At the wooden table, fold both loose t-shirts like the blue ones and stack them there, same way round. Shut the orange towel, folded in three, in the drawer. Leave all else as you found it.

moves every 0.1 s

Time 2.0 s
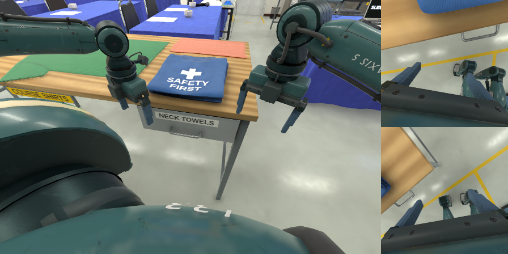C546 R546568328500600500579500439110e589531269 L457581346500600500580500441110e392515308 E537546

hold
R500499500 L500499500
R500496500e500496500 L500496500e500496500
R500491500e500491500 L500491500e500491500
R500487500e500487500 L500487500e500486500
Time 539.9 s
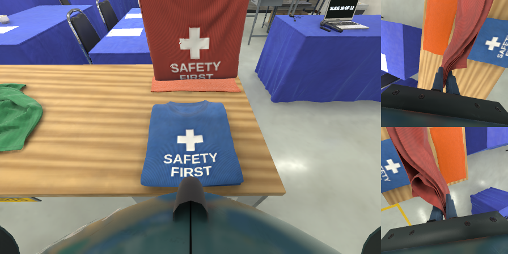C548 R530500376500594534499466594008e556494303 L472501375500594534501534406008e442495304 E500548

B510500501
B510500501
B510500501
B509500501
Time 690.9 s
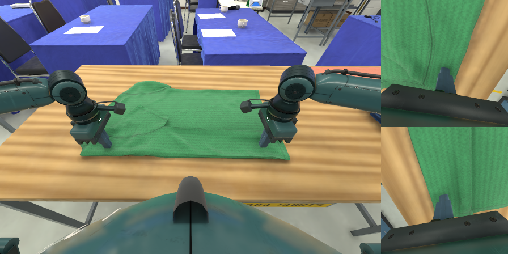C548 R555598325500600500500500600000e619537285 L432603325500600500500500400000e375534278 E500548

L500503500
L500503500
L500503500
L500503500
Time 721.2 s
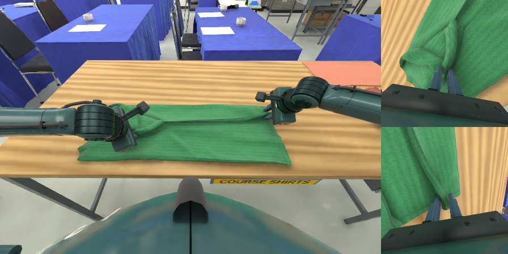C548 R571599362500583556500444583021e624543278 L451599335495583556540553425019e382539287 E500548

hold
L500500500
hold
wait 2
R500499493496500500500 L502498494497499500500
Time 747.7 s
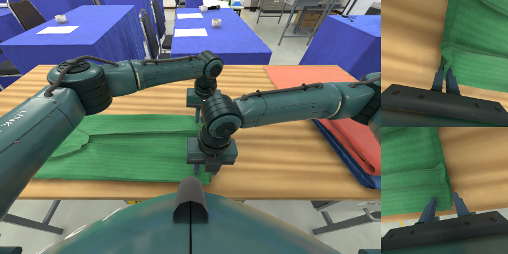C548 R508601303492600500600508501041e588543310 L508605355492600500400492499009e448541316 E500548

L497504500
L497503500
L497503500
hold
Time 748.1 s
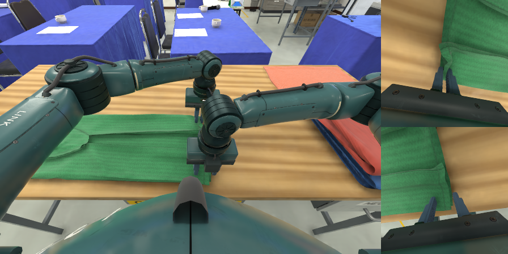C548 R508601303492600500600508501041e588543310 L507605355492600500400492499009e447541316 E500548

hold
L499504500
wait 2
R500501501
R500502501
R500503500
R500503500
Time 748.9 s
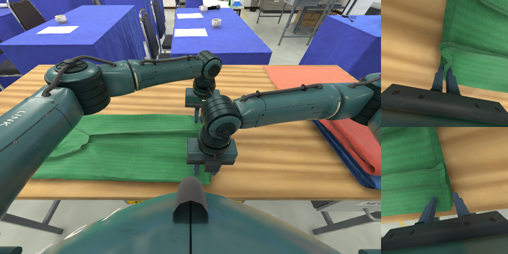C548 R508601303492600500600508501041e588543310 L507605355492600500400492499009e447541316 E500548

R499503500
R499503501
R499503501500500500494
R499503500
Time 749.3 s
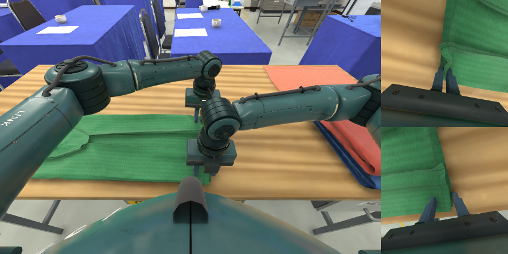C548 R508602303492600500600508501040e587544310 L507605355492600500400492499009e447541316 E500548

R498503500500500500493
R498503500
R498502500500500500494
R498502500
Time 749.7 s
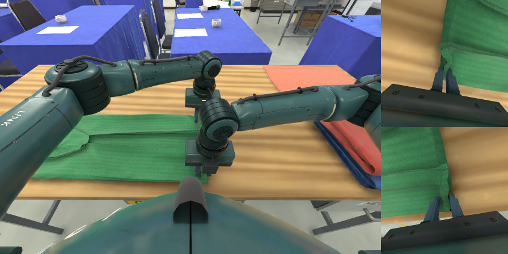C548 R507603303492600500600508501024e586544310 L507605355492600500400492499009e447541316 E500548

R498503500499500500494
R498503500
R498503500500500499493
R498502500
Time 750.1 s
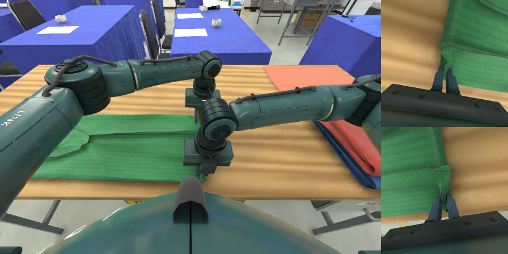C548 R505603303491600500600509501012e585545311 L507605355492600500400492499009e447541316 E500548

R499503500500500499496
R498503500
R497503500
R497502500
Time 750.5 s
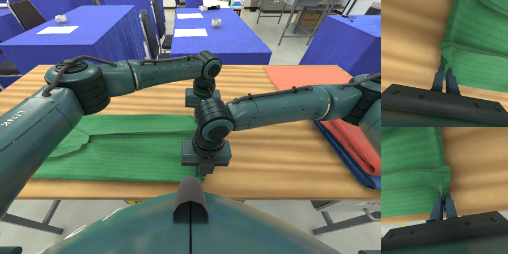C548 R505603303492600500600508501009e584544311 L507605355492600500400492499009e447541316 E500548

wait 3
R500503501
hold
hold
R499496500 L498496500
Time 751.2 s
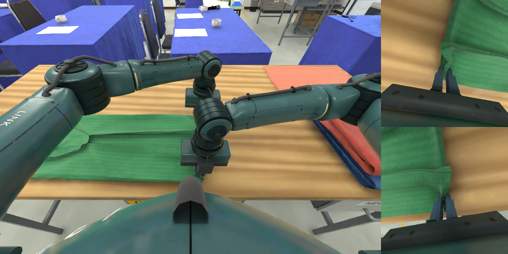C548 R504603303492600500600508501008e584545311 L507605355492600500400492499009e447541316 E500548

R498488500499500500500 L498489500
R498484501499500499500 L498485500500501499500
R497484501500500498495 L497484499500501498500
R496485500500500497500 L495484500500500497500
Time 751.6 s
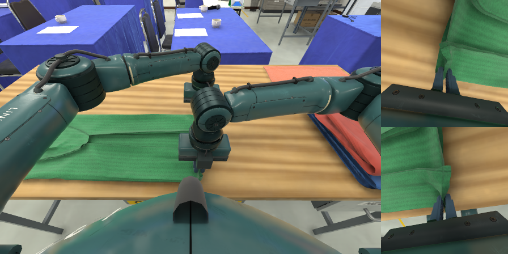C548 R503597303494600500600506501007e582541312 L506599355494600500400494500008e445538316 E500548

R494485500500500496500 L494485501500500496500
R492486501500500495500 L493485500499500495500
R491486501500500495500 L491486500499500495500
R490487500500500495500 L490487501500500495500e483493499
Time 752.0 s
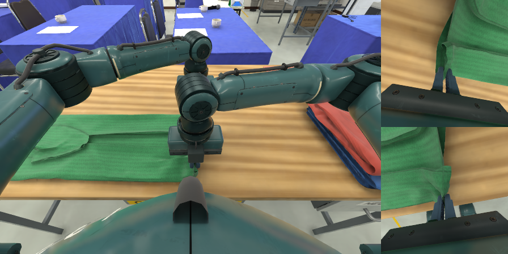C548 R500590303500600499600500501005e575537314 L503593355501600499400500499008e438536316 E500548

R490487500500501495500 L490488500500500495500
R490489500500501495500 L490489500500500495500
R489490501501500495500 L489490500500500496500
R489490501501500496500 L489490500500500496500
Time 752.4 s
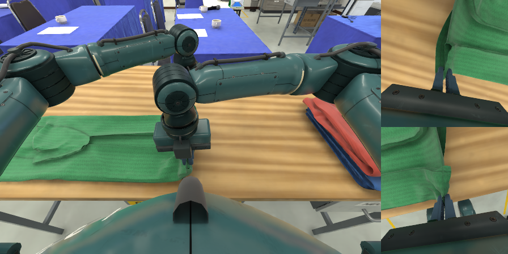C548 R496586303508600500600492500005e566533316 L498589355508600500400508499008e430536315 E500548

R489490500500500496500 L489490500500500496500
R489490500500500495500 L488491500500500496500
R487491501500500496500 L488491500500500496500
R487491501500500496500e480484498 L487491500500500496500
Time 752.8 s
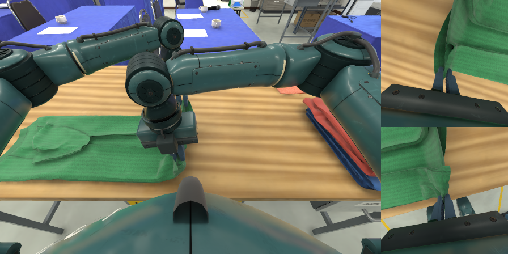C548 R491583303514599500599486500005e557530316 L494585355513599500401513499008e423535314 E500548

R487491500500500496500e479478496 L487491500500500496500e482498495
R486492500500500496500e479483496 L486492499500500496500e482497494
R486492500500500496500e477489496 L486492500500500495495
R486493500500500495500e477487495 L485493500500500495500
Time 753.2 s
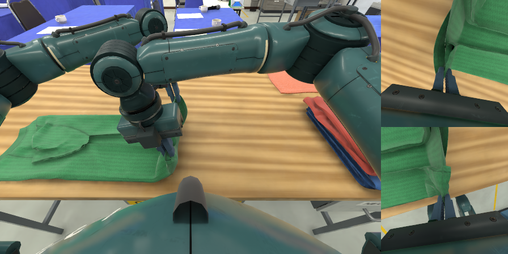C548 R484578303520598499598480501005e548522314 L487580355520598500402520499005e415534311 E500548

R485494500500500495500e477484493 L485494500499500496500
R484494500500500496500e477488493 L485494500500500496500
R485495500500500497500 L485495500500500496500
R491497500501500498500 L490497500
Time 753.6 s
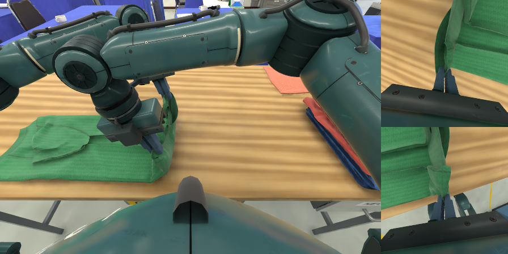C548 R478576303526596499596474501005e538517312 L480578355527596500404527499005e408535308 E500548

R497499500
hold
hold
hold
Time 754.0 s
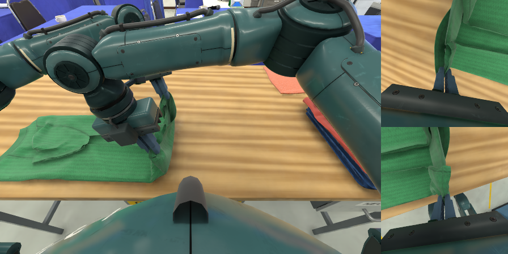C548 R477575303527596500596473500005e537517311 L480578355527596500404527499005e407535308 E500548

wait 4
B500501500
B500503500
R500500500499500499500 B500506500
B500510500
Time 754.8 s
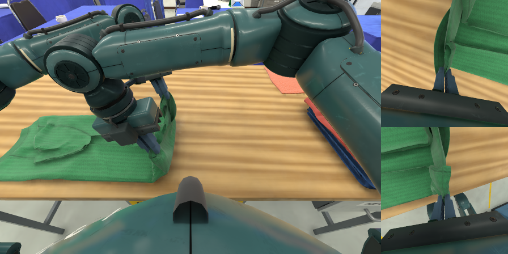C548 R477575303527596499596473501005e538517311 L480578355527596500404527499005e407535308 E500548

B500513500
B500516500
B500519501
B500522501
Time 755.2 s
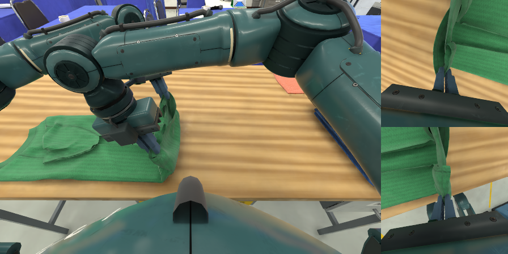C548 R477575303527596499596473501005e538517311 L480578355527596500404527499005e408535308 E500548

B500525500
B500527500
B500529501
B500532501
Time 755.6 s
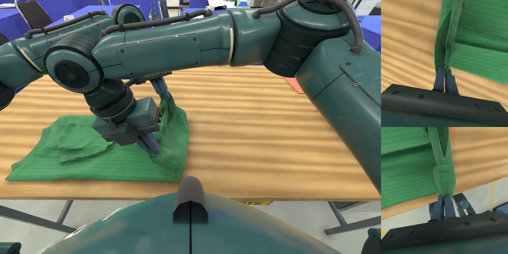C548 R477575303527596499596473501005e539517311 L480578355527596500404527499005e409535308 E500548

B500534500
B500535500
B500536501
B500537501
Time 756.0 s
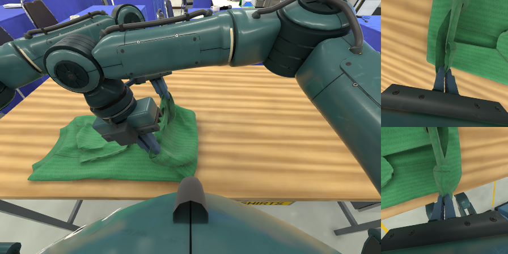C548 R477575303527596499596473501005e537517311 L480578355527596500404527499005e407535308 E500548

B500538501
B500539500
B500539500
B500538501
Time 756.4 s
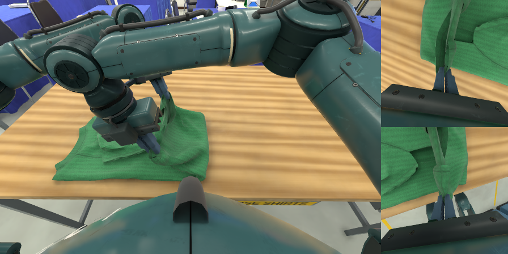C548 R477575303528596499596472501005e539517311 L480578355527596500404527499005e409535308 E500548

B500538501
B500538501
B500537500
B500535500
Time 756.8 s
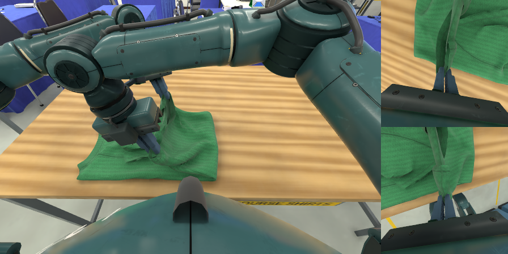C548 R477575303528596499596472501005e539517311 L480578355527596500404527499005e409535308 E500548

R500500500 B500534501
B500532501
B500530500
B500528500
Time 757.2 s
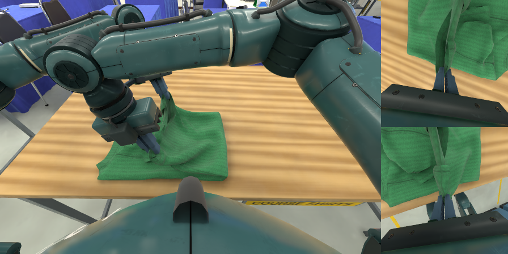C548 R477575303528596499596472501005e537517311 L480578355527596500404527499005e407535308 E500548

B500526501
B500523501
B500520500
B500518500
